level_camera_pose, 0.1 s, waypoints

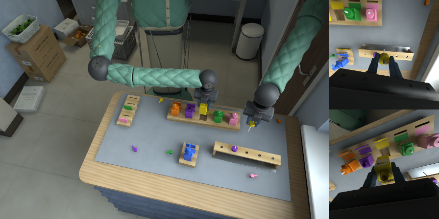R 156 994 702, 0 100 0, 95 0 -32, 39. L 354 913 539, 0 100 0, 91 0 -41, 27. Base. Camera 1159, -4 82 57, 100 5 0
R539748425500600500595500468039 L588728385500600500591500459027 B500500500

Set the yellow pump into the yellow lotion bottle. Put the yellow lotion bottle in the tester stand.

R540754426500600500597500475034 L588733385500600500590500457021
